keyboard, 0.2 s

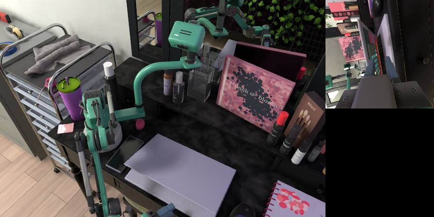R 18 756 321, 79 19 58, -10 98 -18, 24. Camera 807, 0 71 70, 100 0 0

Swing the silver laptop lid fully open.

> d7 f1 w5
